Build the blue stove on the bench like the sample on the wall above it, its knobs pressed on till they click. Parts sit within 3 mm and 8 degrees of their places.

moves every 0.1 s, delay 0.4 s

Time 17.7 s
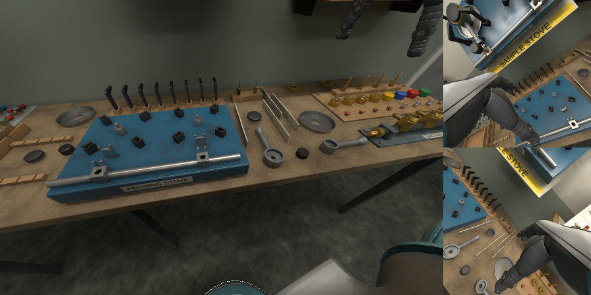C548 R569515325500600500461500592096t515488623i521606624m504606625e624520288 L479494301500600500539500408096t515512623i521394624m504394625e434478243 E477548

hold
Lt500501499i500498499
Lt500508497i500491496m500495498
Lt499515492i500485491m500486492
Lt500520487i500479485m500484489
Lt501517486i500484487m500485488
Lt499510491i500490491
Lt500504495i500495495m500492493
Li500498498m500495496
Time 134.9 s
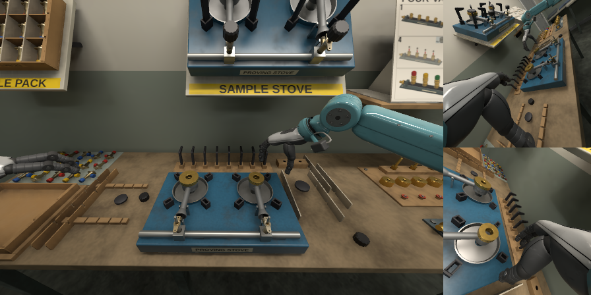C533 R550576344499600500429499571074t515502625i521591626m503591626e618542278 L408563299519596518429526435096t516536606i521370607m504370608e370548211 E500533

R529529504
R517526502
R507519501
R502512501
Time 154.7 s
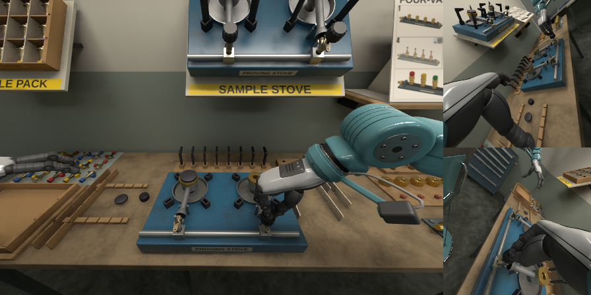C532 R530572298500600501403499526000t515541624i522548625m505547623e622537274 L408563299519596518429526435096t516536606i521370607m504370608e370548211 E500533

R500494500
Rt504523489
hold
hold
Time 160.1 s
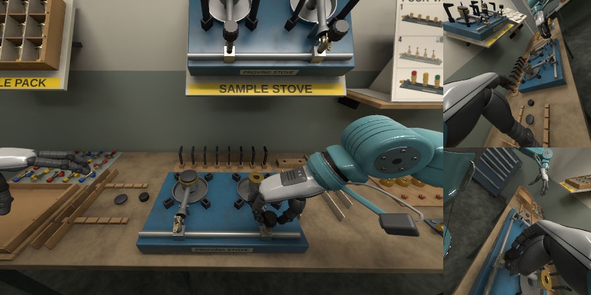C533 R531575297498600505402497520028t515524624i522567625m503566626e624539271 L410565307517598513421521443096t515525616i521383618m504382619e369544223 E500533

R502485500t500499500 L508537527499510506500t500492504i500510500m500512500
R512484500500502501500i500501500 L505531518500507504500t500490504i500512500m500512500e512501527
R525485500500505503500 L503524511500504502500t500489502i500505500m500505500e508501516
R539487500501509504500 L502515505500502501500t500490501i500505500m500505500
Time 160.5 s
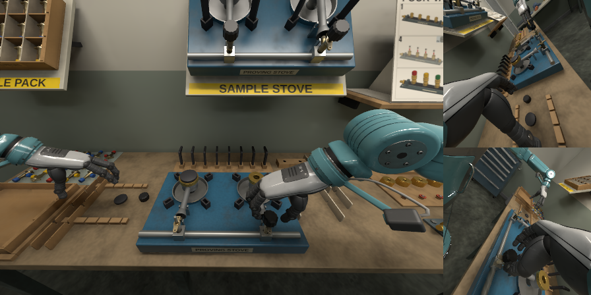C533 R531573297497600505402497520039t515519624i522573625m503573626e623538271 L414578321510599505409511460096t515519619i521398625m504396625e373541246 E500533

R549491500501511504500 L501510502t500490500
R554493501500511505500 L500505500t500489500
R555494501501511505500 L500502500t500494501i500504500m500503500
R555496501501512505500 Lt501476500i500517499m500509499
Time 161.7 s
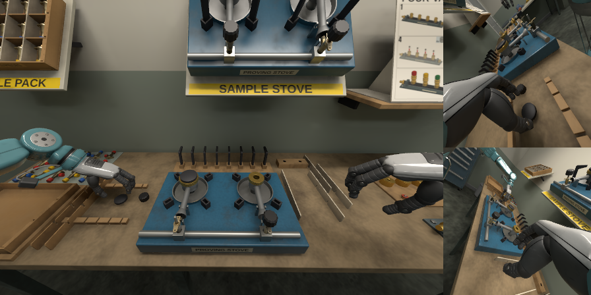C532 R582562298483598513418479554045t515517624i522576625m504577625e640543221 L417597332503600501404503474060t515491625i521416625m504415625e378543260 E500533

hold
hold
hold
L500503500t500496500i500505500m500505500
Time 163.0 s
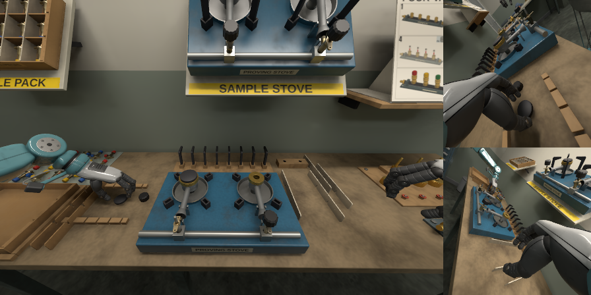C533 R601564299480596518428473564045t515517624i522576625m504577625e639545210 L417602332502600501404502474049t515486625i521423626m504422625e379545260 E500533

Lt500495500i500506500m500505500
Lt500500499i500500499m500502500
Lt500493499i500504499
Lt500487497i500507498m500502499
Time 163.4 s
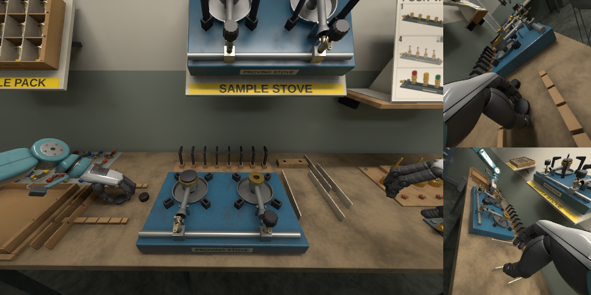C533 R601564299480596518428473564045t515517624i522576625m504577625e639545210 L417605332502600501404502474039t516482625i521428626m504428625e379546260 E500533

Lt501483497i500510498m500504498
L500496500
L502489500i499511497m500505498
L510475500500499500500
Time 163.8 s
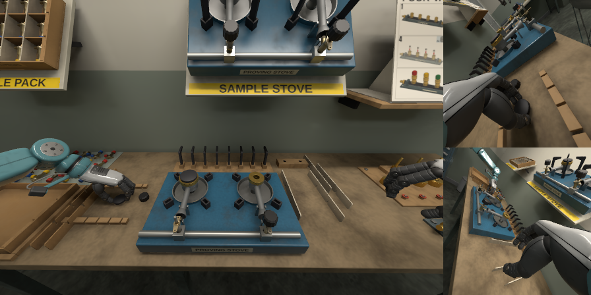C533 R601564299480596518428473564045t515517624i522576625m504577625e639545210 L417605332502600501404502474035t516481625i521431625m504431626e379546260 E500533

L520464500500497500500
L531461500500496500500e502484503
L539464500500495500500e504482505
L544468500500494500500
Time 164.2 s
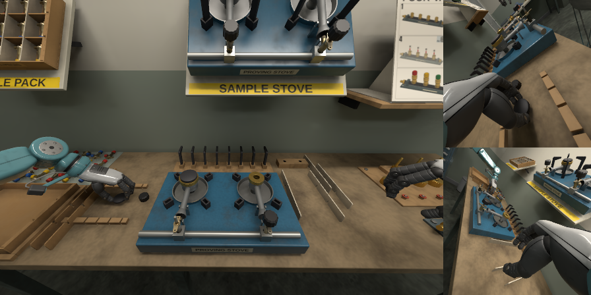C533 R601564299480596518428473564045t515517624i522576625m504577625e639545210 L417603332502600501404502474033t515479624i522432625m504431625e379545260 E500533

L547471500500494499500
L549474501500494499500
L549477501500493500500
L551481500500493500500e518482519
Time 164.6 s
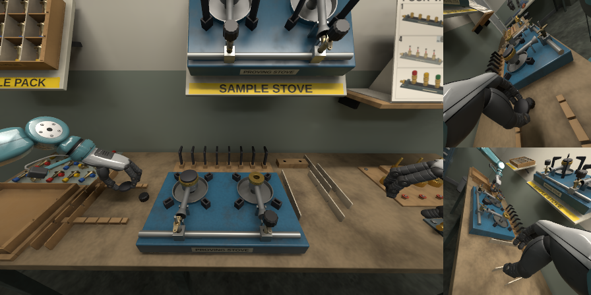C533 R601564299480596518428473564045t515517624i522576625m504577625e639545210 L429587332501600501405502468033t515479624i521432625m504431625e379539261 E500533

L552483500500493499500e521481520
L553487500500493499500e524482521
L553490500500493499500e528483522
L554493500500493500500e532482522
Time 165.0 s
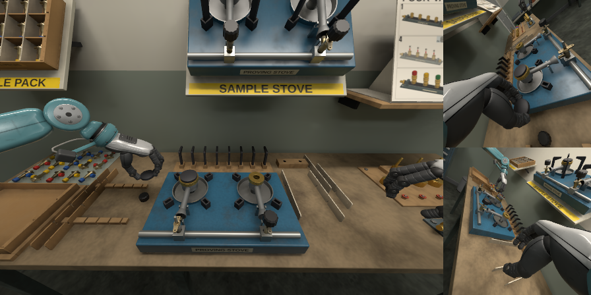C533 R601564299480596518428474564045t515517624i522576625m504577625e639545210 L450576333501600501409502459033t515479624i521432625m504431625e384534268 E500533

L554495500500493500500e535482521
L554497500500492499500e539483520
L554499500500492499500e542484518
L554500500501493500500e544486516
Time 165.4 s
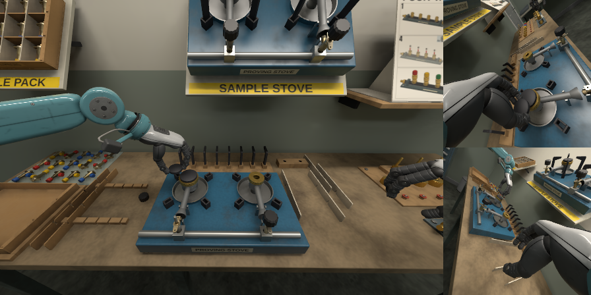C533 R601564299480596518428474564045t515517624i522576625m504577625e639545210 L473570333502600501413502450033t515479624i521432625m504431625e395525277 E500533

L555500501501493500500e547489514
L555501500500493499500e550492512
L552503500500493499500e550493508
L543504501501494500500
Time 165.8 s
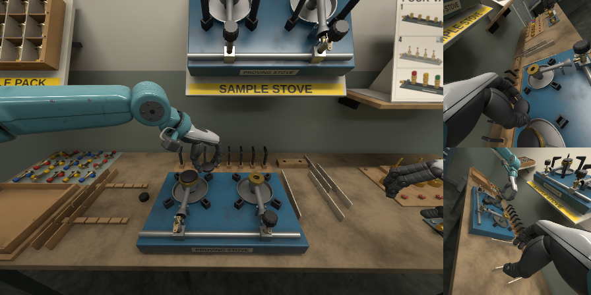C533 R601564299480596518428474564045t515517624i522576625m504577625e639545210 L497569333501600501420502441033t515479624i521432625m504431625e412518286 E500533

R500499500 L533506500501496500500
L520508500
L510507500500498499500
L504505500
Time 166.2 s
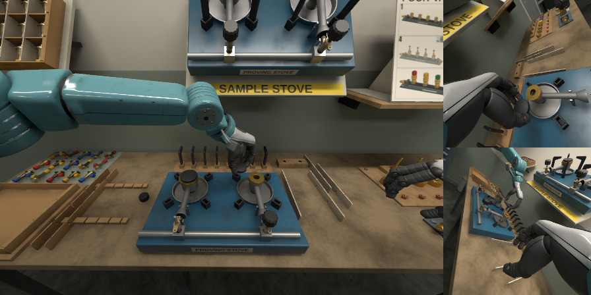C533 R601564299480596518428474564045t515517624i522576625m504577625e639545210 L521570333501600501426502433033t515479624i521432625m504431625e434514291 E500533

hold
hold
hold
hold
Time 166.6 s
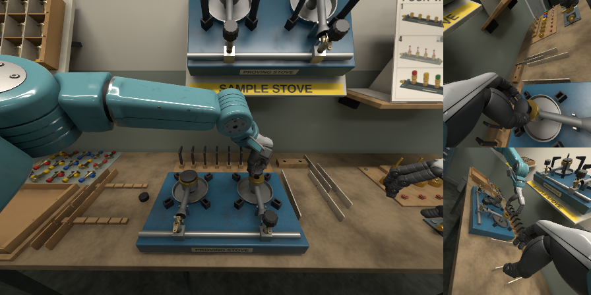C533 R601564299480596518428473564045t515517624i522576625m504577625e639545210 L531573333501600502429502429033t515479624i521432625m504431625e444515293 E500533

L500502500
L501504501
L501505501499501499500
L501506501
L500507500
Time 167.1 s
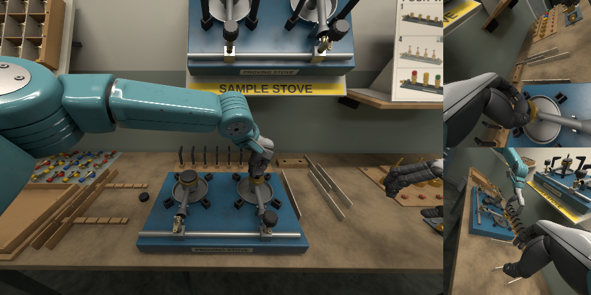C533 R601564299480596518428473564045t515517624i522576625m504577625e639545210 L531573334502600502430502429033t515479624i521432625m504431625e444515293 E500533

L500508500
L500505500
hold
hold
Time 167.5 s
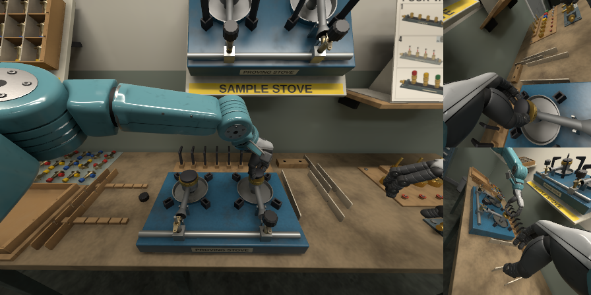C533 R601564299480596518428473564045t515517624i522576625m504577625e639545210 L532575334502600501429502430033t515479624i521432625m504431625e444517294 E500533

L500499500t501492499i500505499m500503500
L500498500t500501500i500501500m500501500
L500494500i500499500m500499500
L499491500t500501500i500498500m500498500
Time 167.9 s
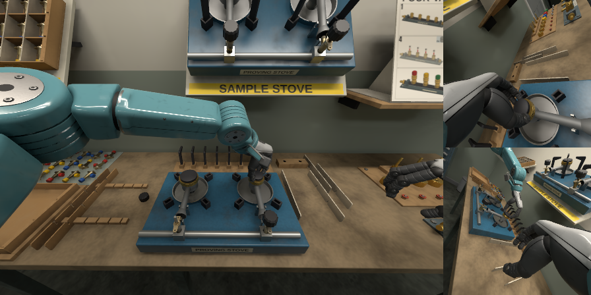C533 R601564299480596518428473564045t515517624i522576625m504577625e639545210 L532578334503600501429503430033t515479624i521432625m504431625e445518294 E500533

L494488501t500501500i500497500m500497500
L486488501t500503500i500494500m500495500e486492496
L470490502t500508500i500489500m500490500e471493495
L454493504t500506500e459494493
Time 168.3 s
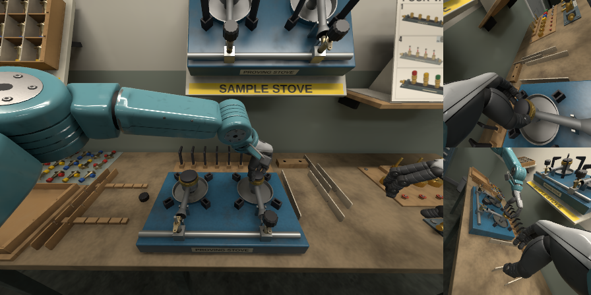C533 R601564299480596518428473564045t515517624i522576625m504577625e639545210 L532577334503600501429502430036t515481625i521431625m504431625e444517294 E500533

L446496505
L446499505
L446501505499499501500
L446500505e459505485
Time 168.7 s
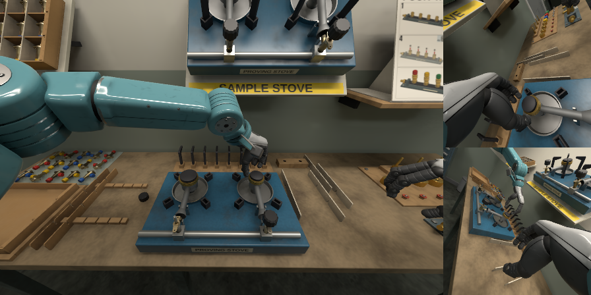C533 R601564299480596518428473564045t515517624i522576625m504577625e639545210 L527572334503600501429503430042t515483625i521426625m504426625e438514292 E500533

L446501505
L447502504500500501500
L447505504
L447507503e467511478
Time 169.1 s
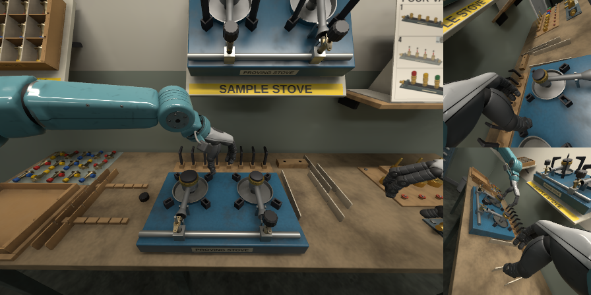C533 R601564299480596518428473564045t515517624i522576625m504577625e639545210 L501571336503600501429503429054t515488625i521419625m504419625e417516288 E500533

L447511500
L449515499500500501500
L450519498
L452523496499500501500
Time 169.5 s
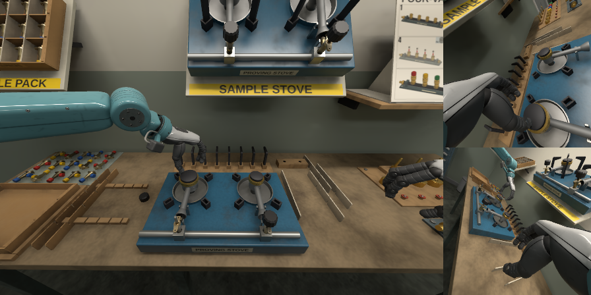C533 R601564299480596518428473564045t515517624i522576625m504577625e639545210 L481572338502600501430502429054t515488625i521419625m504419625e400521280 E500533

L455528495e480516478
L461532496500501501500
L472532497
L483528498500500501500
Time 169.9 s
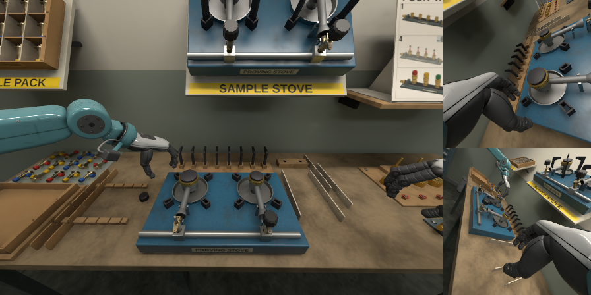C533 R601564299480596518428473564045t515517624i522576625m504577625e639545210 L455578338501600501430502429054t515488625i521419625m504419625e387528269 E500533

L492520499
L497512500
L499507500
hold
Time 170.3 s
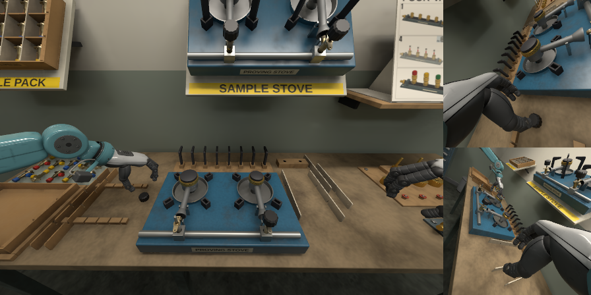C533 R601564299480596518428473564045t515517624i522576625m504577625e639545210 L439591336501600501429501430054t515488625i521419625m504419625e380535261 E500533

L500501500
hold
hold
hold
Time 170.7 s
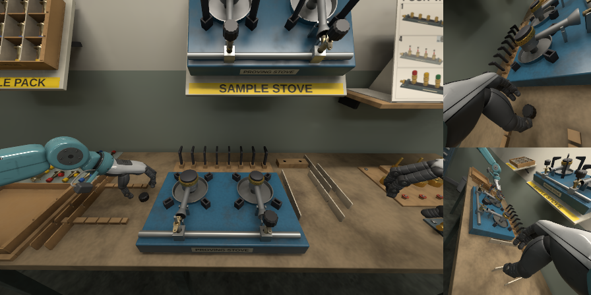C533 R601564299480596518428473564045t515517624i522576625m504577625e639545210 L436598335500600501429501429054t515488625i521419625m504419625e379537260 E500533

L500502500t500493500i500505500m500505500
L500505500
L500509500i500505500m500505500
L500512499t500495500i500505500m500505500
L500513499t500496500i500505500m500505500
L500511500t500496500i500505500m500505500
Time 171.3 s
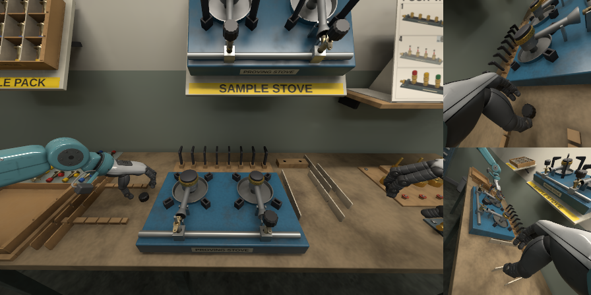C533 R601564299480596518428473564045t515517624i522576625m504577625e639545210 L436598335500600501429501429052t515487625i521420625m504420625e379538260 E500533

L500508500t500495500i500505500m500505500
L500505500t500495500i500505500m500505500
Lt500495500i500505500m500505500
Lt500498500i500505500m500505500
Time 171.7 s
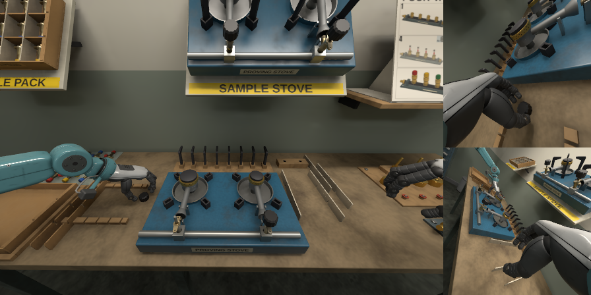C533 R601564299480596518428473564045t515517624i522576625m504577625e639545210 L436603335500600501429501429038t515479625i521427625m504427625e379539261 E500533

Li500501500m500501500
Lt500492498i500504499m500501499
Lt501485496i499507498m501503498
Lt501482495i499510497m501505498
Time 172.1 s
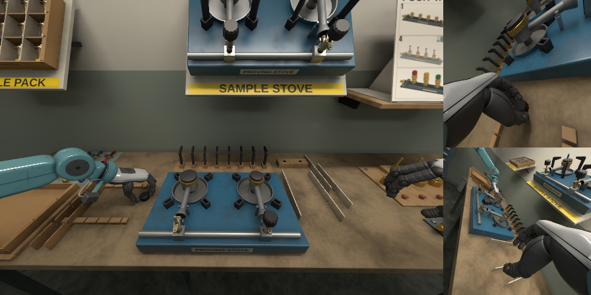C533 R601564299480596518428473564045t515517624i522576625m504577625e639545210 L436605335500600501429501429028t515475625i521432626m504433625e379540261 E500533

hold
L500497500i500511497m500506498
L501491499
L506478496500501500500i499511497e499490497
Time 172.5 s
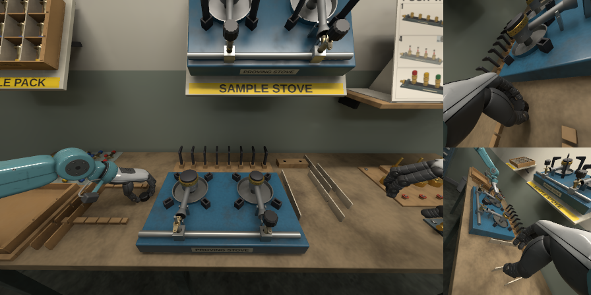C533 R601564299480596518428473564045t515517624i522576625m504577625e639545210 L436605335500600501429500429025t515473624i521433626m504434625e379540261 E500533

L511466491500504500500e499486496
L518462484500507501500e500486497
L524463479500508500500e501487498
L528466475499510500500
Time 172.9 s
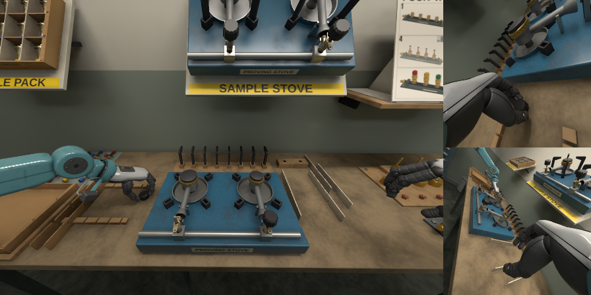C533 R601564299480596518428473564045t515517624i522576625m504577625e639545210 L437602335500600501429501429025t515473624i522433626m504434625e379540261 E500533

L531470472499511500500
L533476470500512500500
L535480470500512500500
L536482469500513500500
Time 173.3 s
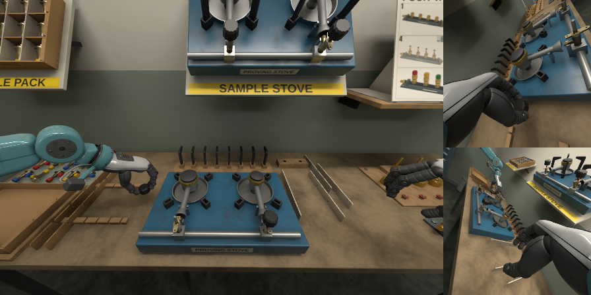C533 R601564299480596518428473564045t515517624i522576625m504577625e639545210 L445586327500600501422500437025t515473624i521433626m504434625e379534259 E500533

L536483468499513500500e510486510
L535483469499512500500e511485511
L533484472499511499500e513486512
L526489477499509499500e512488510
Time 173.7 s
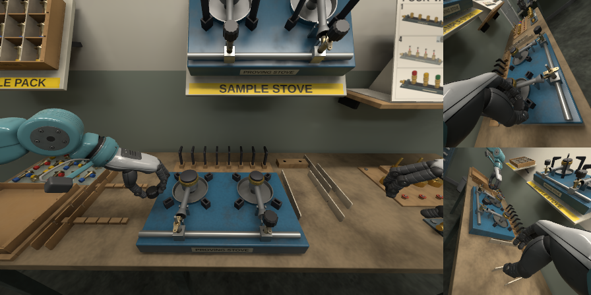C533 R601564299480596518428473564045t515517624i522576625m504577625e639545210 L460576314499600501412500452025t515473624i521433626m504434625e380529261 E500533

L519495483500507500500
L511500490500504500500
L506503496500502499500
L502504499500501499500
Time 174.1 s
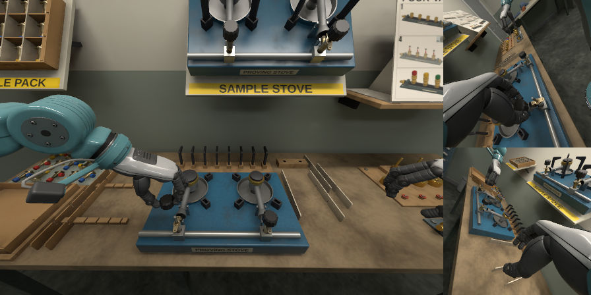C533 R601564299480596518428473564045t515517624i522576625m504577625e639545210 L475569302499600501405500468025t515473624i521433626m504434625e385523266 E500533

hold
hold
hold
hold
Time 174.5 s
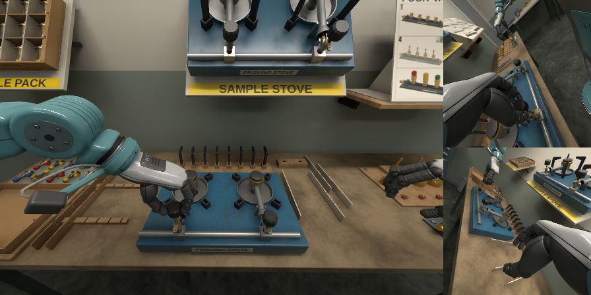C533 R601564299480596518428473564045t515517624i522576625m504577625e639545210 L479569298500600501404500474025t515473624i521433626m504434625e388521268 E500533

L499501500499500500500
L499502499
L499503499499500500500
L498503499499500500500
L498504500499500499500
L499504500499500499500
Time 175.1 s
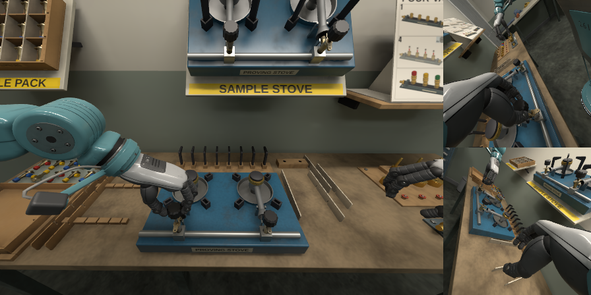C533 R601564299480596518428473564045t515517624i522576625m504577625e639545210 L479570298500600500403500474025t515473624i521433626m504434625e388522268 E500533

L500506500499501500500
L500508500
L500508500
L500506499
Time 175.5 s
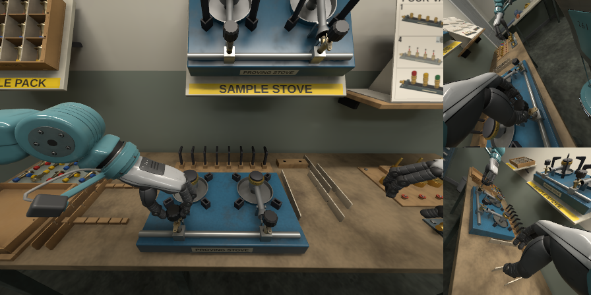C533 R601564299480596518428473564045t515517624i522576625m504577625e639545210 L478572297501600499403500474025t515473624i521433626m504434625e387523268 E500533

L500504499
hold
hold
L500500500t501488497i500509498m500504499
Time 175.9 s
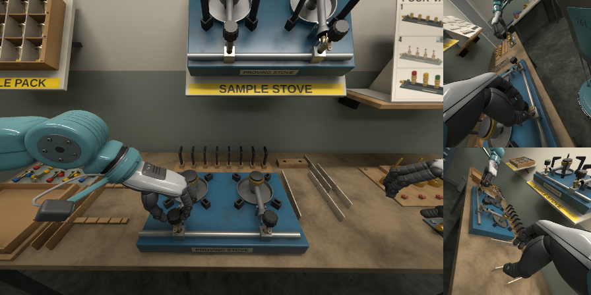C533 R601564299480596518428473564045t515517624i522576625m504577625e639545210 L478574297500600498403500475025t515473624i521433626m504434625e387524268 E500533

L500499500t500496499i500503499m500501499
L500498500t500501500i500499500m500499500
L500496500t500501500i500499500m500499500
L501492501501500500500t500501500i500498500m500498500
L502489501502500500500t500502500i500498500m500497500
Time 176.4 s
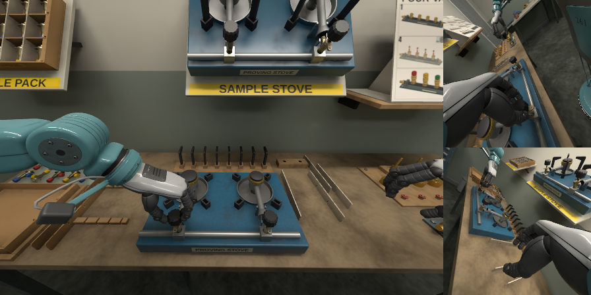C533 R601564299480596518428473564045t515517624i522576625m504577625e639545210 L478575297501600498403500475025t515473624i521433626m504434625e387525268 E500533

L502489500t500505500i500494500m500494500
L501492500501499501500t500505500i500495500
Li500497500
hold
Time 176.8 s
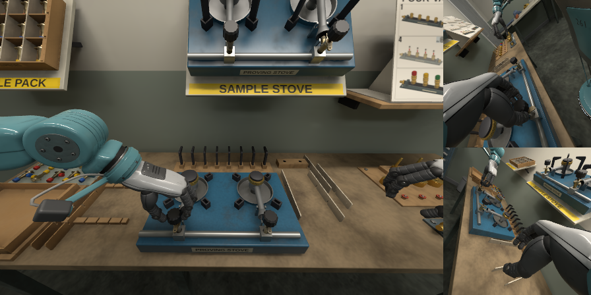C533 R601564299480596518428473564045t515517624i522576625m504577625e639545210 L478573297500600498403500475029t515475625i521431626m504432625e387524268 E500533

L500499500
hold
Lt500496500i500504500m501503500
Lt500494500i500506500m501505500
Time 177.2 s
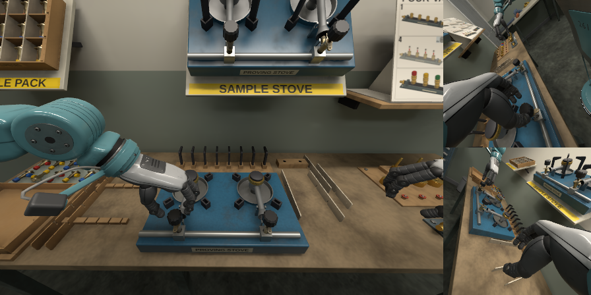C533 R601564299480596518428473564045t515517624i522576625m504577625e639545210 L479570298500600500403500474038t515479624i521426626m504427625e388522268 E500533

L500499501t500494500i500506500m500505500
L500498501t500495500i500506500m500505500
L500498500t500496500i500506500m500505500
L500499500t500496500i500506500m500505500
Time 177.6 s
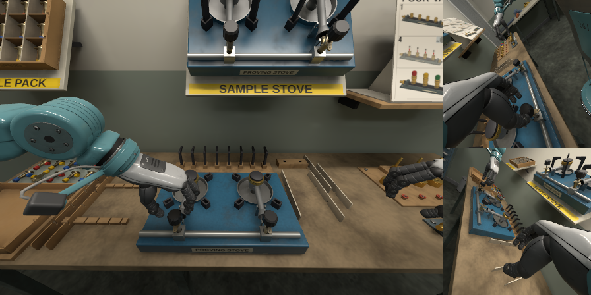C533 R601564299480596518428473564045t515517624i522576625m504577625e639545210 L479570297499600500403500474038t515480624i521427626m504427625e388522268 E500533

L500501500t500496500i500506500m500505500
L500502501t500496500i500506500m500505500
L500503500t500496500i500507500m500505500
L500504500t500495500i500507500m500505500e500498499
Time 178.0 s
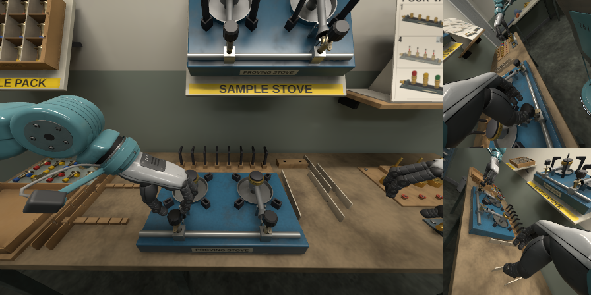C533 R601564299480596518428473564045t515517624i522576625m504577625e639545210 L479569298500600500403500474024t515473624i521435626m504434625e388522268 E500533

L500506500t500495500i500507500m500505500
L500506500t500495500i500505499m500505500
L500508499t500499500m500505500
L499511499t500498499i499503499m500503500
